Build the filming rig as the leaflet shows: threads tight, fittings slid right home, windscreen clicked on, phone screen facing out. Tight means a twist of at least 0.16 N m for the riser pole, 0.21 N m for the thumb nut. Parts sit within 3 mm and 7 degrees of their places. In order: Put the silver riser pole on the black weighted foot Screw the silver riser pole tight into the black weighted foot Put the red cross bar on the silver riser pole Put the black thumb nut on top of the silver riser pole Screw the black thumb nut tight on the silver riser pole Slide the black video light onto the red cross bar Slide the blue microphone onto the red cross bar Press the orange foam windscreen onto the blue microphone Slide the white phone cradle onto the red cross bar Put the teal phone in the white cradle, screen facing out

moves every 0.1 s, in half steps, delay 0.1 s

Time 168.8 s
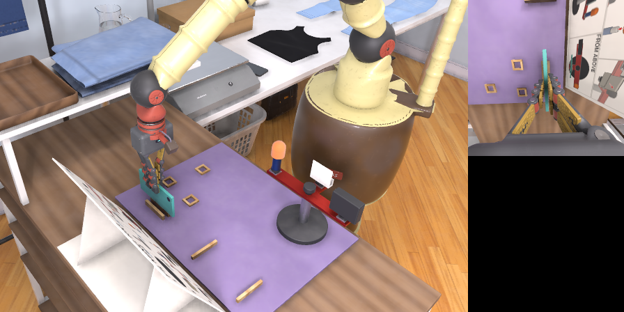C539 R457703476499600500427500432007e531573520

hold
hold
R504484500
R504468500
R504440500
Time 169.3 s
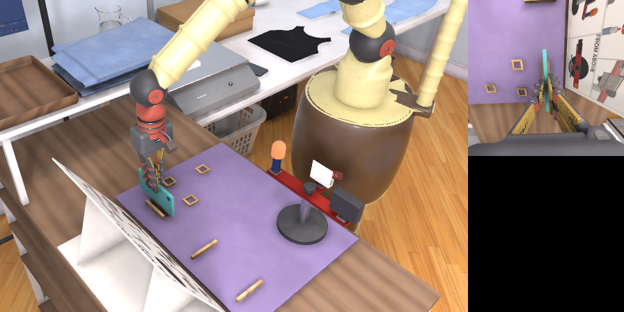C539 R457702476499600500427500432007e532573520

R508418503
R512400501
R520392502
R532392501
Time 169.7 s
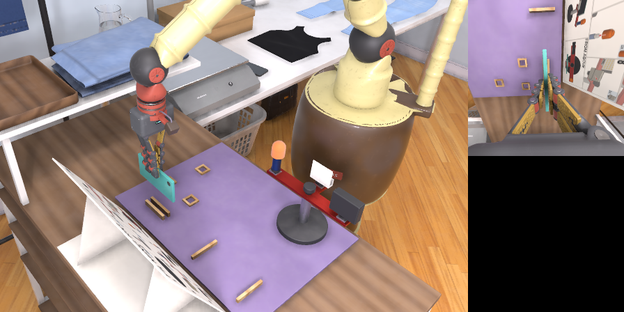C539 R458687476499600500427499432007e537565523

R544396500
R558406499
R570414500
R584428500
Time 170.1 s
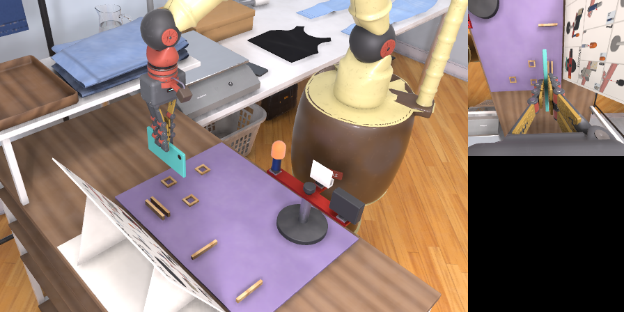C539 R466666476499600500426499432007e548553528

R594440501
R602456499
R608468500
R610480500
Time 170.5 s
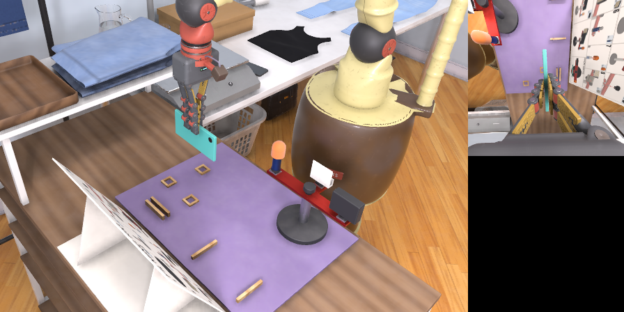C539 R485654476498600500427499432007e564543534

R610488500
R610494500
R612496500
R612496500
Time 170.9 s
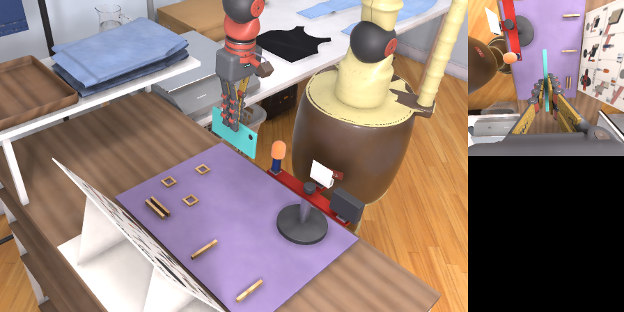C539 R510652475498600500426499432007e582536541

R612496502
R610498502
R610498500
R610498500
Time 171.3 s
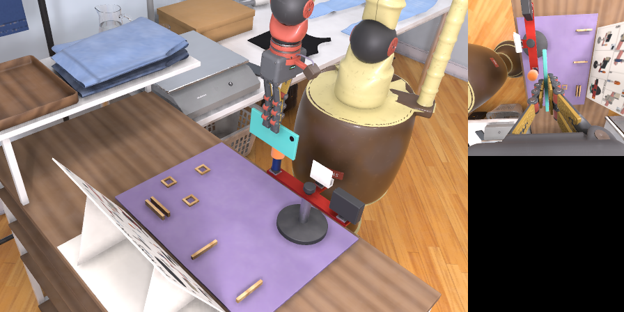C539 R534652475498600500426499432007e593533549

R608500500
R604506502
R592512502
R564524502
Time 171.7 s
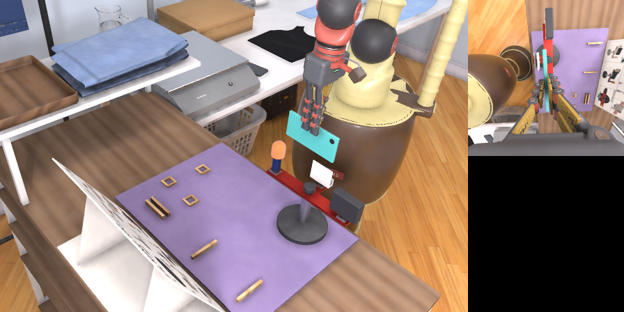C539 R554652475498600500426499432007e599532555

R534534501
R514534503
R504524502
R500512502
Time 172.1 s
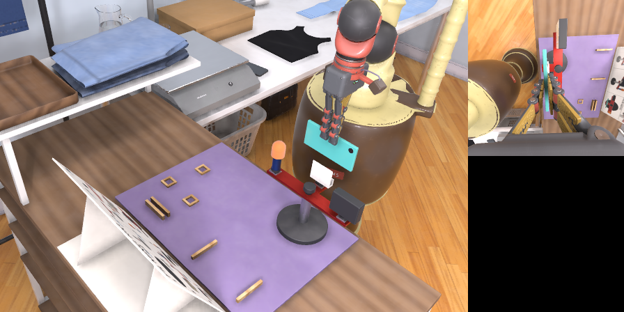C539 R563659474499600500427500432007e600533554

R500504504
hold
hold
hold
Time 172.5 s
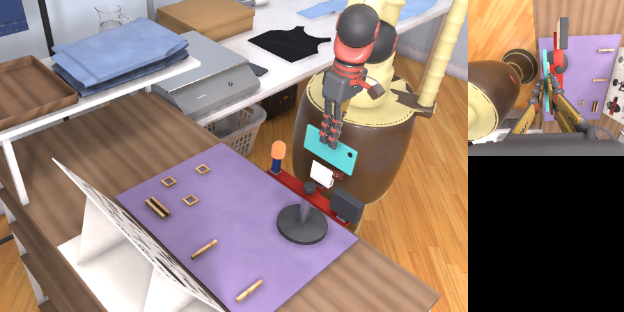C539 R563661474499600500427499432007e599533554

R500498502
hold
R498498504
hold
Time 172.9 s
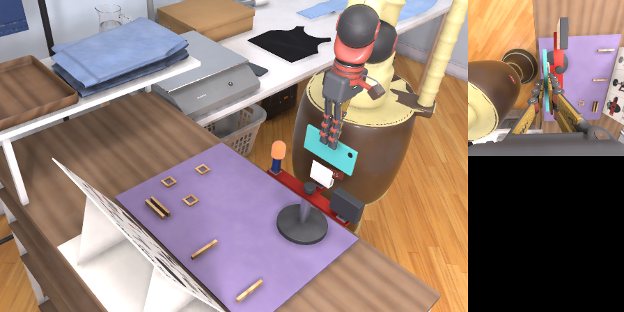C539 R563661474499600500427500432007e599533553

R497498506
hold
hold
R500496502
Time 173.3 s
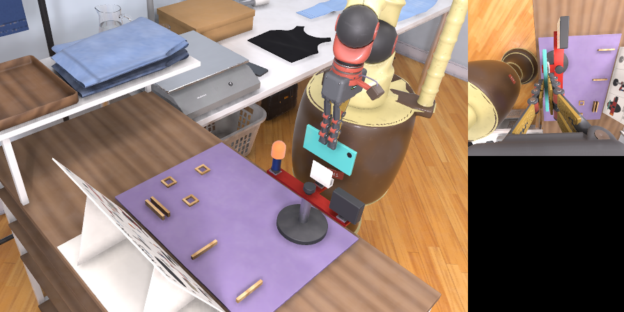C539 R563662475499600500427500432007e599533553

R500502502
R498512502
R496520502
R496526502498498500500
R498530502
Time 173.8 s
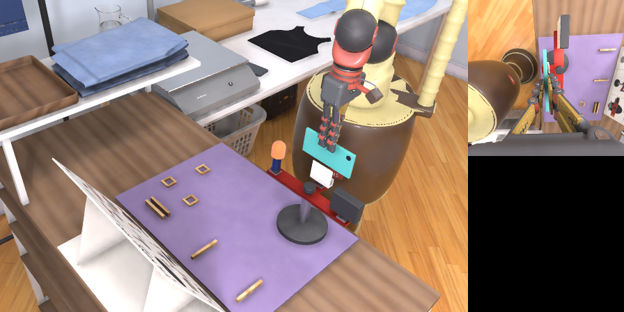C539 R563664474499600500427500432007e598534551

R500532502
R500530502
R498526502
R498520502
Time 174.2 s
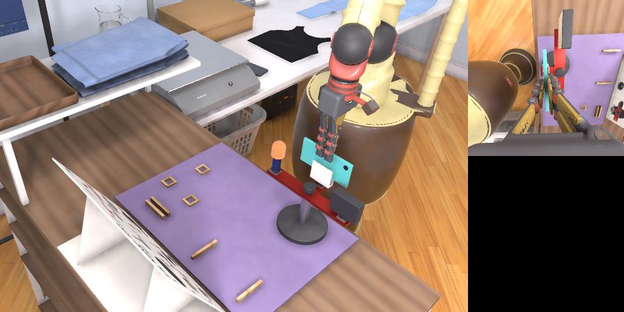C539 R562672474499600500427499432007e597535547

R500516504
R500512504
R500506502
R500502502
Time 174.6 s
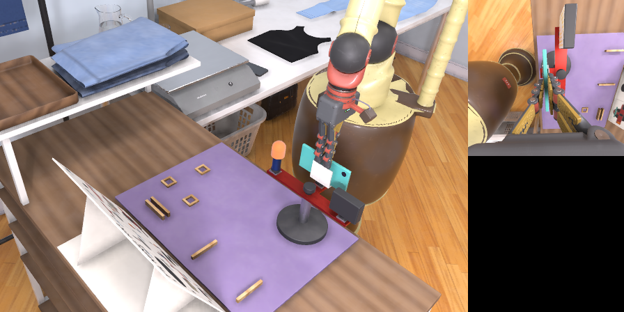C539 R562676474499600500427499432007e595537545

hold
hold
R500500504500500500519
hold
hold
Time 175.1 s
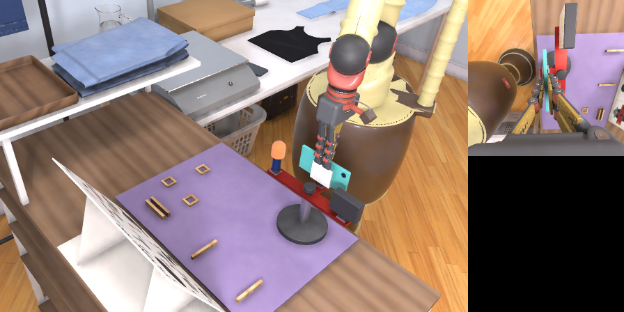C539 R562677474499600500427499432007e595537544

hold
R498498502
hold
hold
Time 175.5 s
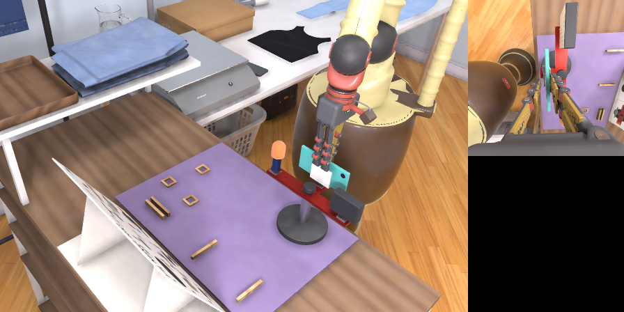C539 R562677474499600500427499432026e595537544

hold
R500488504500500500527
R500476504
R500456502
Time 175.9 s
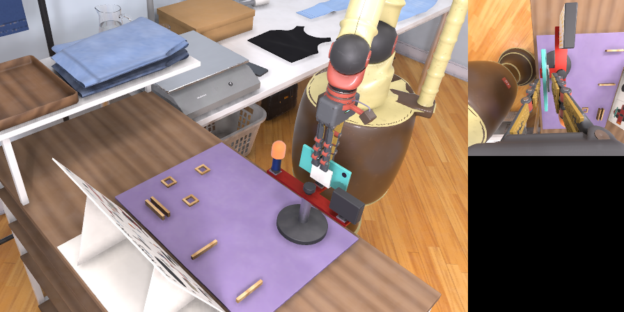C539 R562676474499600500427499432026e595537545

R500434502
R500424502
R500430504
R500448504
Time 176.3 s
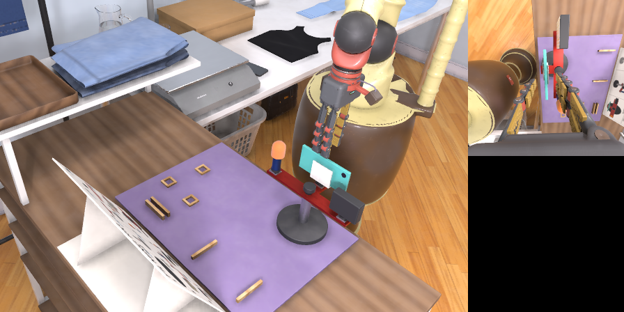C539 R562663474499600499427499432051e599534552

R500462502
R498476502
R498486502
R500492502
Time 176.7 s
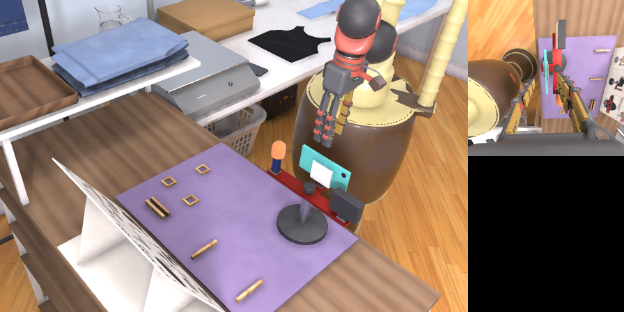C539 R562656474499600500427499432053e600533556

hold
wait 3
R498498504
R498496504
hold
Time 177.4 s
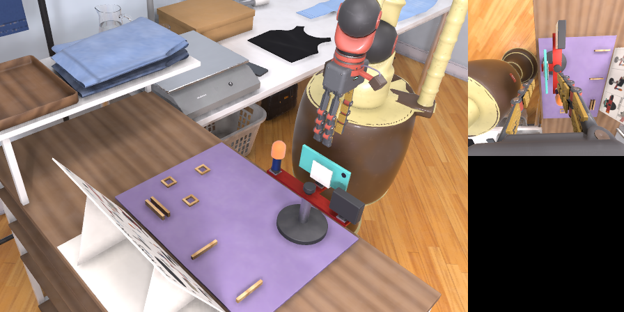C539 R562656474499600500427499432053e600533556

hold
hold
hold
hold
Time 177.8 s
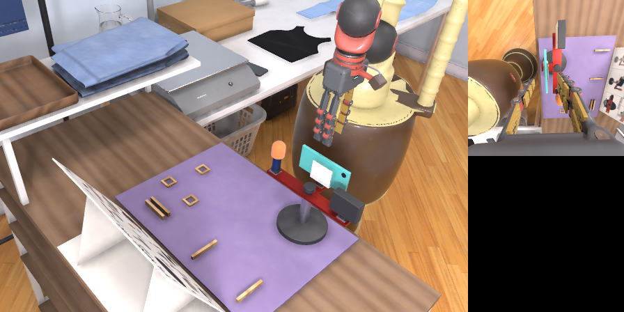C539 R562656474499600500427499432053e600533556

hold
hold
hold
hold
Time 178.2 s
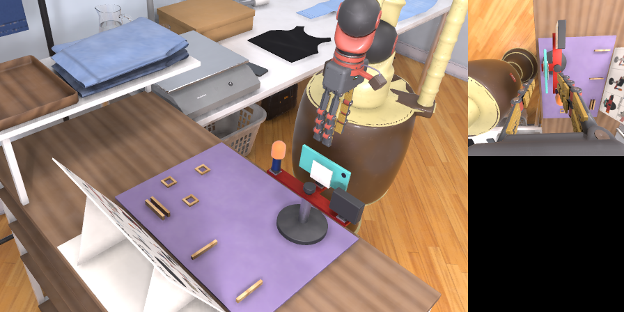C539 R562656474499600500427499432053e600533556

done
